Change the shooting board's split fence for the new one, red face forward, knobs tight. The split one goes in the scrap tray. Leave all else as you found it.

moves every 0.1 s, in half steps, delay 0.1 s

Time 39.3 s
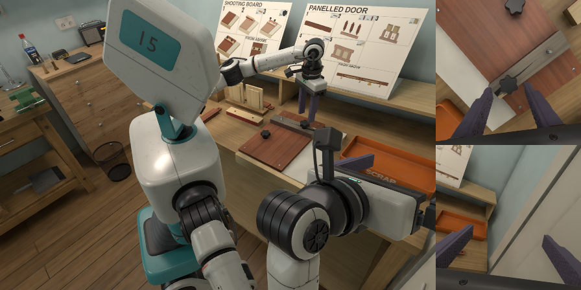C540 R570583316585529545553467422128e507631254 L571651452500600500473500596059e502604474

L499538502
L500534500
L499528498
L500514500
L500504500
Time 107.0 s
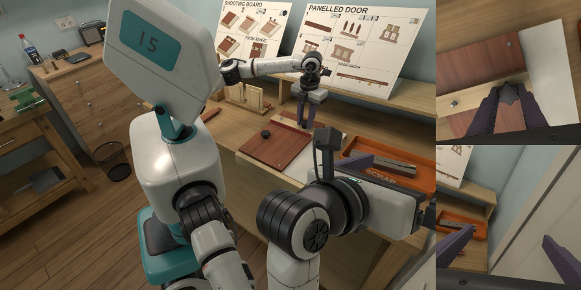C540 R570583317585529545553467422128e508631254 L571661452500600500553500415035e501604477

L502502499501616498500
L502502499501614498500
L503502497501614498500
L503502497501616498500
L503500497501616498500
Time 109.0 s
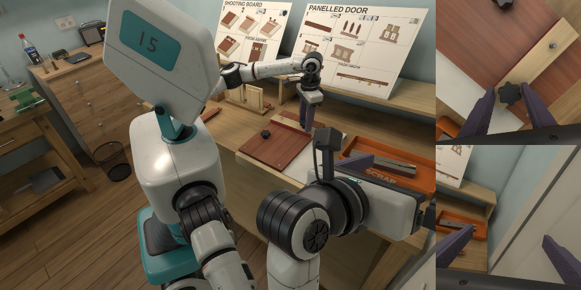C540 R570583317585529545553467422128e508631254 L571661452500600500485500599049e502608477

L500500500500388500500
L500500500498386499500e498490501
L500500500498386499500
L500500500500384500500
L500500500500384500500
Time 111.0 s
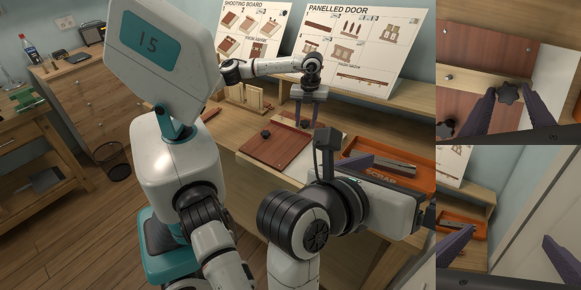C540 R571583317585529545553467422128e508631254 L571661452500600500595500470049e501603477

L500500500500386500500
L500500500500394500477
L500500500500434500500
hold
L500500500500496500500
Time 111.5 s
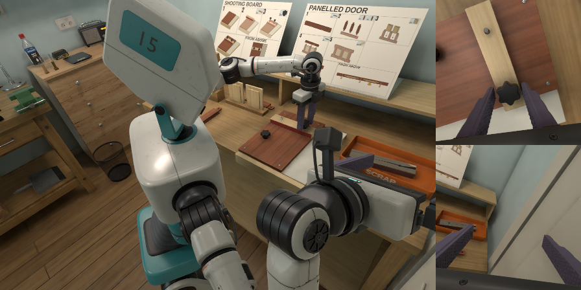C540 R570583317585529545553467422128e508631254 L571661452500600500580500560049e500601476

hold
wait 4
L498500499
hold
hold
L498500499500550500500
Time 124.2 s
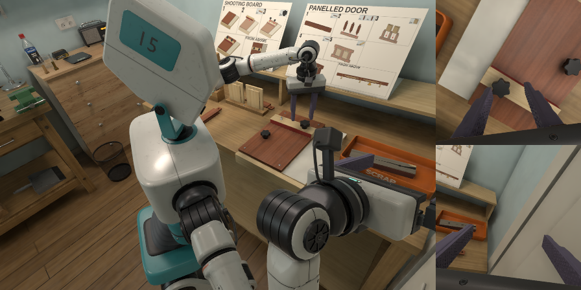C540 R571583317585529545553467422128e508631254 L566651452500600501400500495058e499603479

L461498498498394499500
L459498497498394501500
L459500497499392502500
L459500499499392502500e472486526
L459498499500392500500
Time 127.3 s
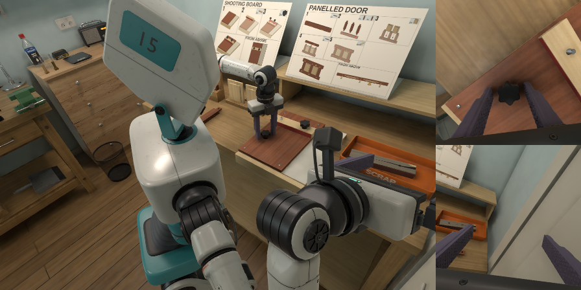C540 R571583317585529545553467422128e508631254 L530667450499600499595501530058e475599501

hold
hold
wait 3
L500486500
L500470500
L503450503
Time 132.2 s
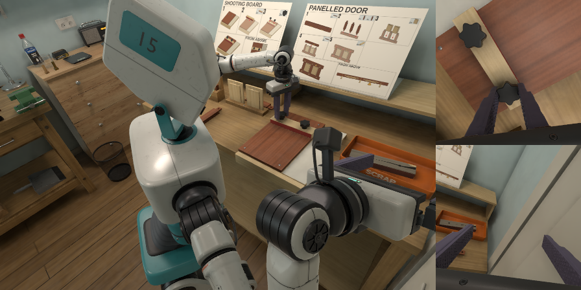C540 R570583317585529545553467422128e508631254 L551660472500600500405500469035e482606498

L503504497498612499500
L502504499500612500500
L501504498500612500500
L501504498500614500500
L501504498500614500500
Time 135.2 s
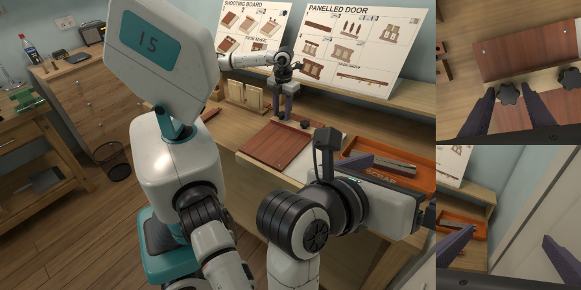C540 R570583317585529545553467422128e508631254 L551660472500600499573499432049e481602498

L500500500499384502500e499486496
L500500500499386502500
L500500500500386500500
L500500500500394500477
L500500500500434500500
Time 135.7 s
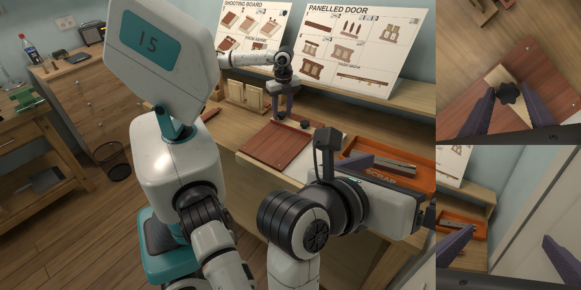C540 R571583317585529545553467422128e508631254 L551660472501600500594500534049e481600498

L500500500500476500500
L500500500
hold
hold
L500500500500510500500
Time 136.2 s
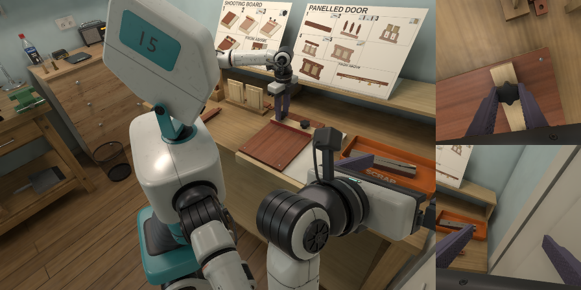C540 R570583317585529545553467422128e508631254 L551660472501600500580500560036e481599497

L500500500500550500500
L500500500500592500500
L502500501500610500500e502506501
L502500501500614500500
L502500501500614500500
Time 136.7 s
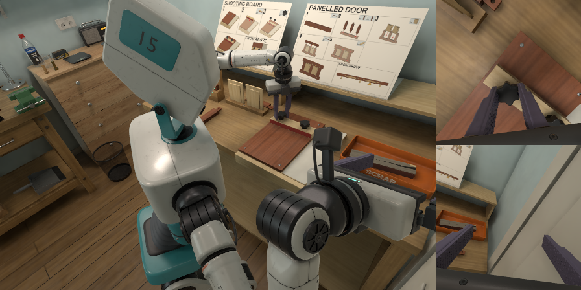C540 R570583317585529545553467422128e508631254 L551660471500600499600500495036e481600498

L502500501501614498500
L504500501501616498500
L504500501501616498500
L504500501501614498500
L504500501501614498500e500502500
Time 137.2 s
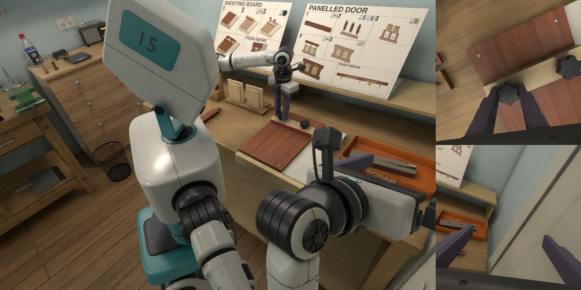C540 R570583317585529545553467422128e508631254 L551661472500600499542500409036e482603498

L504500499501614498500
L504500499501614498500
L504500499501616498500
L504500499499616498500
L505500497499614498500
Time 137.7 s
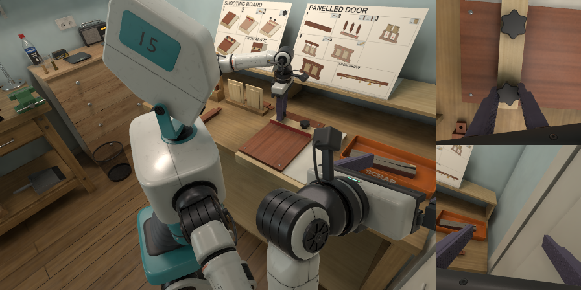C540 R570583317585529545553467422128e508631254 L551661472499600500439500421036e482605498

L505500497499614498500
L503500497499616498500e499502502
L503500497499616498500
L503500497499616498500
L503500497499616498500
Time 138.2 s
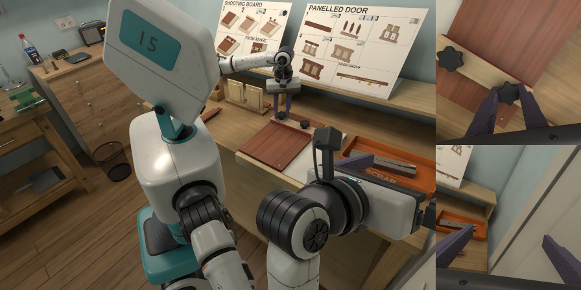C540 R570583317585529545553467422128e508631254 L551661472500600500402500518036e483607498

L501500496498614499500
L501500496498614499500
L501500496498616499500
L501500498498608499514
L501500498498566499500
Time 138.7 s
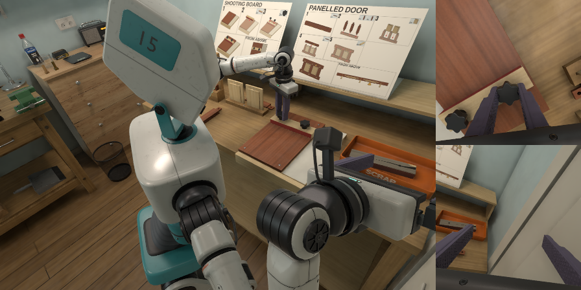C540 R570583317585529545553467422128e508631254 L551661472500600500470500595036e483609499

L501500498498522499500e496492501
hold
hold
L500500500500500500500
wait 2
L499500502500452500500
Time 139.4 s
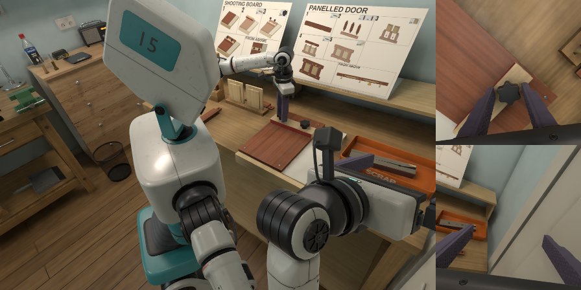C540 R570583317585529545553467422128e508631254 L552661472501600500489500599050e483608499

L499500502500402500500
L500500500498386499500
L501500498498386499500
L500500500499386502500
L500500500499386502500
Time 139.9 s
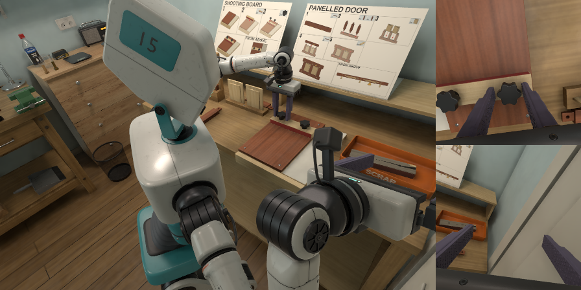C540 R570583317585529545553467422128e508631254 L552661472501600500421501562050e482608499

L500500500500384500500
L500500500500384500500
L500500500498386499500e496488501
L500500500498386499500
L500500500500386500500
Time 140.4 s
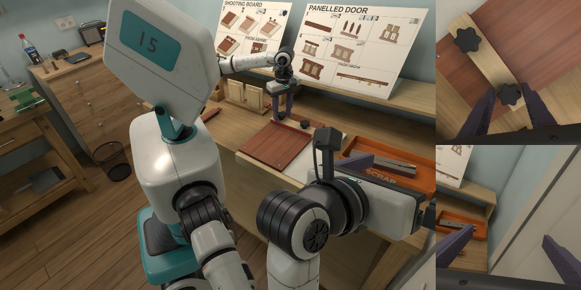C540 R571583317585529545553467422128e508631254 L552661472500600500409500458050e482606498

L500500500500386500500
L500500500500386500500
L498500499500384500500
L500500500500384500500
L500500500500386500500e494484498
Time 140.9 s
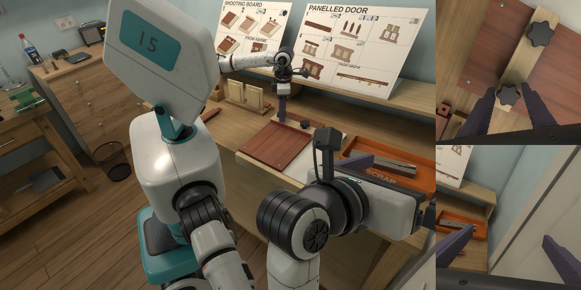C540 R570583317585529545553467422128e508631254 L551661472500600500495500400050e482605498

L500500500500386500500
L500498500500386500500
L500500500498386499500
L500500500498386499500
L500500500500386500500
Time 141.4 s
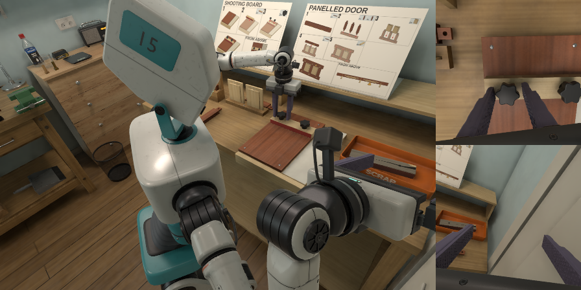C540 R571583317585529545553467422128e508631254 L551661472501600500586499449050e481602498

L500500500499386502500
L500500500499384502500
L500500500500392500477
L501500498500434500500
L500500500500478500500
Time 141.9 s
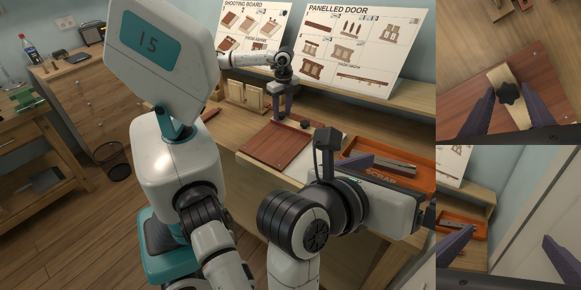C540 R571583317585529545553467422128e508631254 L551661472501600500586500551050e481600497

hold
hold
hold
L500500500500508500500
L500500500500548500500e500498500
L500500500500592500500
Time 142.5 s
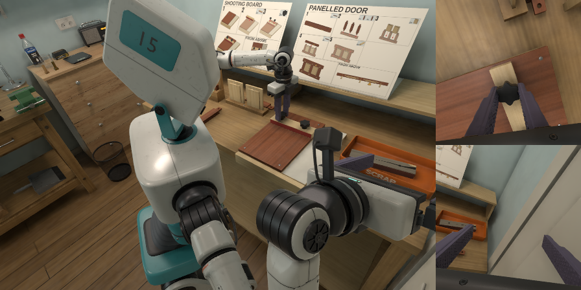C540 R570583317585529545553467422128e508631254 L551661471500600500584500554036e481600497

L502500501500612500500
L501500502500614500500
L501500502501614498500
L502500501501614498500
L504500501501614498500
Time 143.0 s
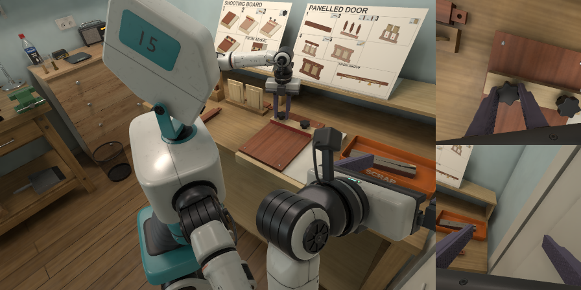C540 R570583316585529545553467422128e508631254 L551661471500600499589500454036e481602498

L504500501501614498500e500504500
L504500501501616498500
L504500501501616498500
L504500499501614498500
L504500499501614498500
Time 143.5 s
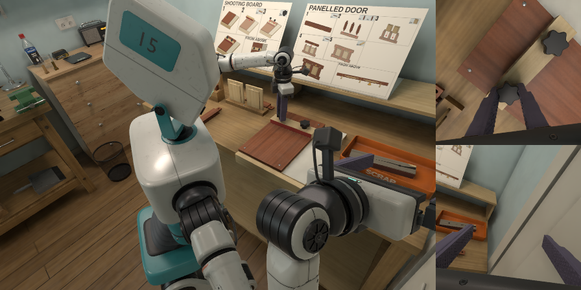C540 R570583317585529545553467422128e508631254 L551661472499600500500500400036e482604498

L504500499499616498500
L505500497499616498500
L505500497499614498500e500498500
L505500497499614498500
L503500497499616498500
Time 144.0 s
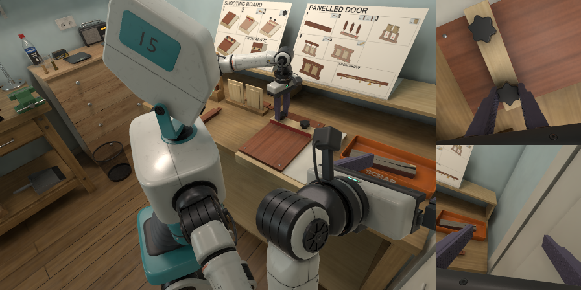C540 R570583317585529545553467422128e508631254 L551661472500600500411500454036e482606498

L503500497499616498500
L503500497499614498500
L503500497498614499500
L501500496498616499500
L501500496498616499500
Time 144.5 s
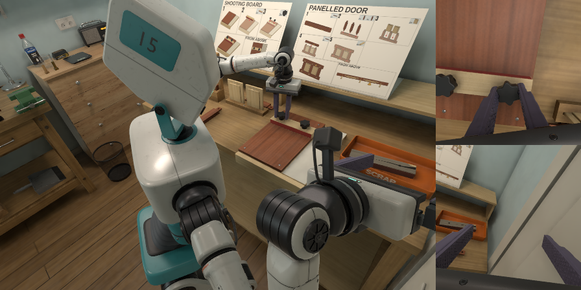C540 R570583317585529545553467422128e508631254 L551661472500600500418500557036e483608498

L501500496498616499500
L501500496498608499514
L501500498498566499500
L501500498498522499500
hold
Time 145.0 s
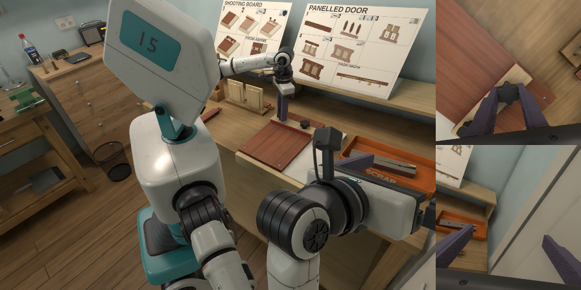C540 R570583317585529545553467422128e508631254 L552661472500600500488500599044e483610499

L498500499500492500500e496490501
L499500502500452500500
L500500500498408499500
L500500500498388499500
L500500500499386502500
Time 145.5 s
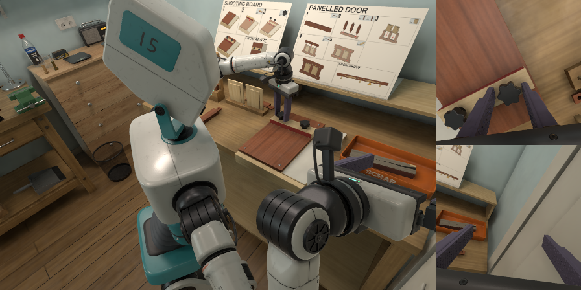C540 R571583317585529545553467422128e508631254 L551661472501600500445501584050e483608499

L500500500499386502500
L500500500500384500500
L499500502500384500500
L500500500500386500500e496490501
L500500500498386499500
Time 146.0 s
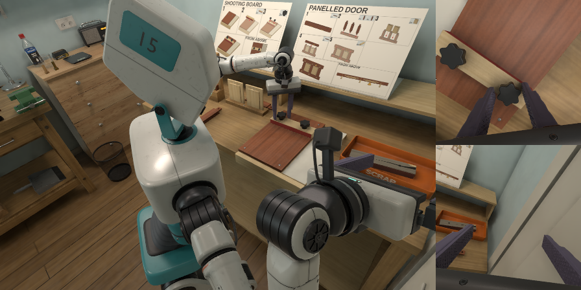C540 R570583317585529545553467422128e508631254 L551661472500600500401500490050e483608499

L500500500498386499500
L500500500500386500500
L500498500500386500500
L500500500500386500500
L500500500500384500500e496490499
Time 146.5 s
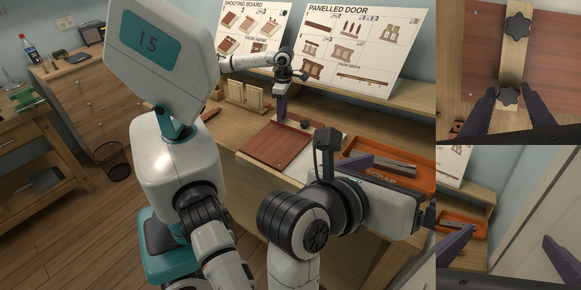C540 R571583317585529545553467422128e508631254 L551661472500600500463500407050e482606499

L500500500500384500500
L501500498498386499500
L500500500498386499500
L500500500500386500500e499488498
L500500500499386502500
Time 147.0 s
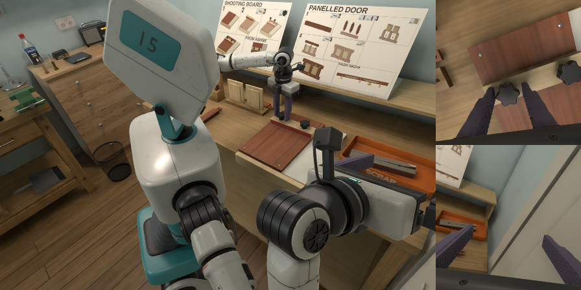C540 R571583317585529545553467422128e508631254 L551661472501600500565499424050e481604498

L500500500499386502500
L500500500500384500500
L500500500500384500500e497484497
L500500500500386500500
L500500500500394500477
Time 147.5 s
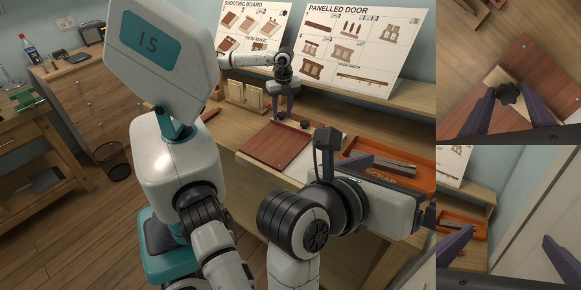C540 R570583317585529545553467422128e508631254 L552661472500600500597500523050e481600498

L498500499500434500500
hold
hold
L502500501498500499500
hold
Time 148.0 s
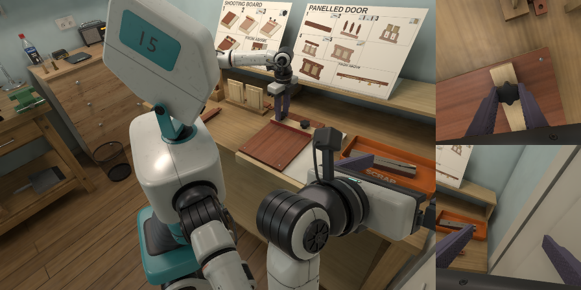C540 R570583317585529545553467422128e508631254 L551661472501600500580500559036e481599497

L502500501500500500500
hold
hold
L500500500500548500500
L500500500500596500500
L502500501500614500500
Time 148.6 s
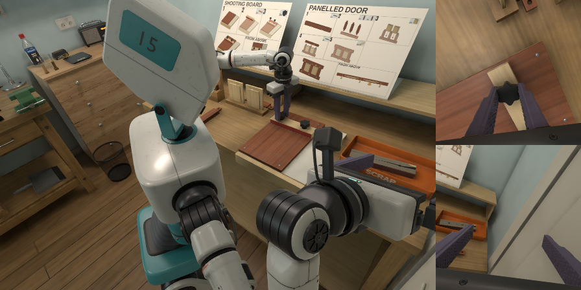C540 R570583317585529545553467422128e508631254 L551661472500600500593500538036e481600498

L502500501500614500500
L502500501501614498500
L502500501501616498500
L502500501501616498500e500500500
L504500501501614498500
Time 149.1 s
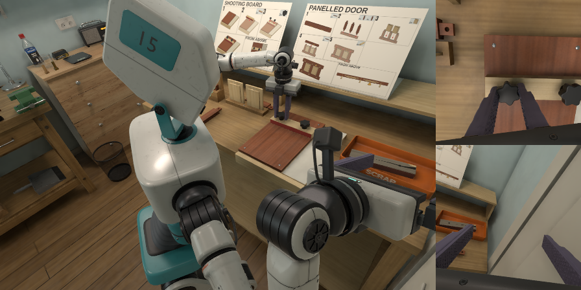C540 R570583317585529545553467422128e508631254 L551661472500600499576500435036e481603498

L504500501501614498500
L504500499501614498500
L504500499501614498500
L504500499501616498500
L504500499499616498500
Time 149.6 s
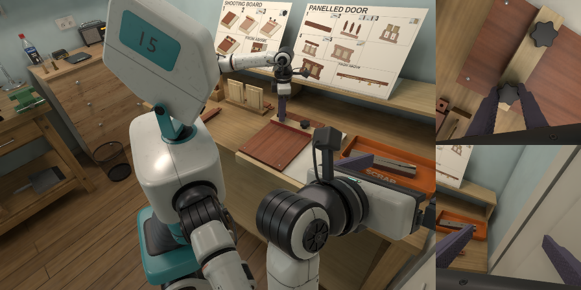C540 R570583317585529545553467422128e508631254 L551661472499600500478500402036e482605498

L504500499499614498500
L505500497499614498500
L503500497499616498500e499504502
L503500497499616498500
L503500497499616498500
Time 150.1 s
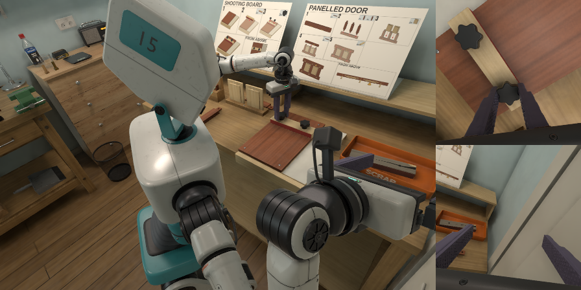C540 R570583317585529545553467422128e508631254 L551661472499600500403500474036e483607498

L503500497499616498500
L503500497498614499500
L503500497498614499500
L501500496498616499500e498500501
L501500496498616499500
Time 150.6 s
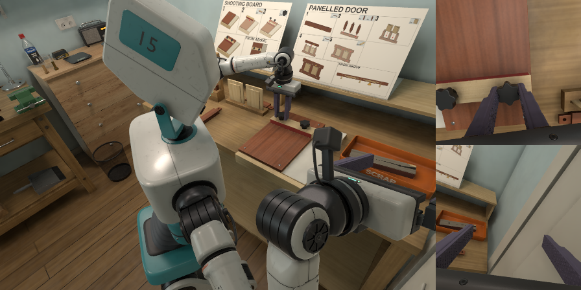C540 R570583317585529545553467422128e508631254 L551661472500600501433500574035e483609499

L501500498498606499514
L501500498498566499500
L501500498498524499500
hold
L500502500500492500500
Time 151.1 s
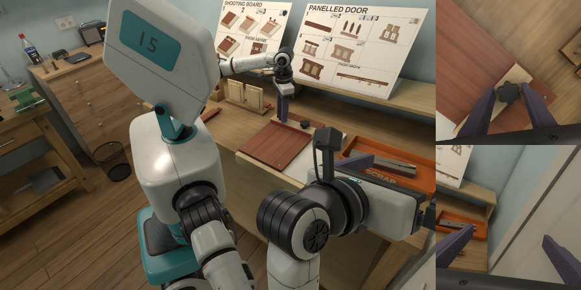C540 R570583316585529545553467422128e508631254 L552661472501600500489500599049e483609499

L500500500500450500500
L500500500499408502500
L500500500498388501500
L500500500498386499500
L498500499500386500500e496490501
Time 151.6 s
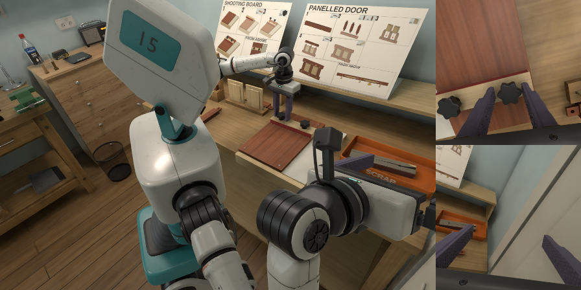C540 R571583317585529545553467422128e508631254 L552661472500600499428501570050e483609499

L498500499500386500500
L500500500500386500500
L500500500498384499500
L502500501498384499500
L500500500500386500500
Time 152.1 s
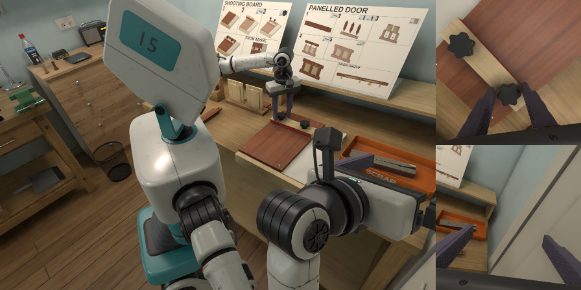C540 R571583317585529545553467422128e508631254 L551661472501600500405501468050e482607499

L500500500499386502500e499488498
L500500500500386500500
L500498500500386500500
L500500500498386499500
L500500500498384499500
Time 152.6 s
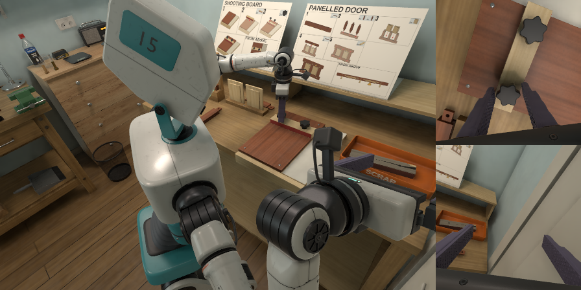C540 R570583317585529545553467422128e508631254 L551661472500600500484500401050e482605498

L500500500500384500500
L500500500500386500500e499486498
L500500500500386500500
L500500500500386500500
L500500500499386502500
